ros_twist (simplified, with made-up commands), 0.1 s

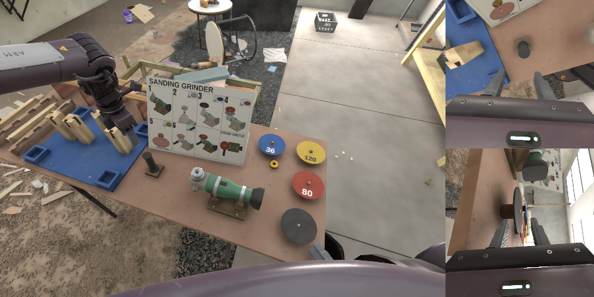R 195 -309 58, 96 24 -14, 13 4 99, 39. L 590 216 227, 0 0 -100, -78 -62 0, 52. Base. Camera 127 -13 722, 59 -10 -80, -16 -99 0

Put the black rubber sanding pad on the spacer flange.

right_twist: {linear: {x: 0.062, y: 0.016, z: -0.016}, angular: {x: 0.00, y: 0.00, z: 0.00}}
right_gripper: {position: 0.039}
left_twist: {linear: {x: 0.000, y: 0.000, z: 0.000}, angular: {x: 0.00, y: 0.00, z: 0.00}}
left_gripper: {position: 0.052}
cmd_vel: {linear: {x: 0.000, y: 0.000}, angular: {z: 0.00}}
